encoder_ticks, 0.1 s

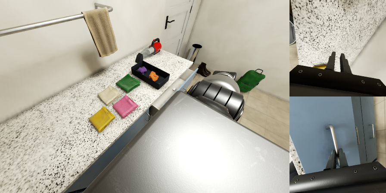R joints -4 72 -105 57 71 -9 15, 222 -735 126, 81 -16 -56, -57 -2 -82, 10. L joints 123 58 -118 142 -62 -15 84, 458 295 457, 47 -17 -87, 88 11 46, 16. Torso joints 745. Base. Head -48 52. Camera 101 -56 847, 41 -46 -79, -74 -67 0
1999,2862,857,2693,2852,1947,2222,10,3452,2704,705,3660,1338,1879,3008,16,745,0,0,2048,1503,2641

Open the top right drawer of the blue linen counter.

1945,2850,861,2676,2888,1926,2235,0,3453,2703,705,3661,1338,1878,3009,16,745,0,0,2048,1505,2641
